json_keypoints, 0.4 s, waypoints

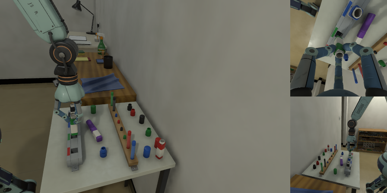R 343 -46 128, 1 -1 -100, 100 2 1, 20, tips 0 -15 145, 18 10 146, -16 9 146. Base. Camera 375 -611 519, 36 81 -46, 93 -35 11
{"arm": {"points": [342.1, -44.7, 248.1, 323.5, -46.2, 127.9, 363.2, -45.5, 128.3], "thumb": [0.0, -15.3, 144.7], "index": [17.8, 9.7, 145.6], "middle": [-15.8, 8.8, 145.7]}, "base": [0.0, 0.0, 0.000]}

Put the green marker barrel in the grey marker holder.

{"arm": {"points": [337.1, -37.7, 237.9, 324.7, -38.4, 117.9, 350.4, -38.0, 118.0], "thumb": [0.0, 5.2, 133.0], "index": [-13.1, -6.2, 124.6], "middle": [15.0, -6.3, 124.8]}, "base": [0.1, -0.2, 0.000]}
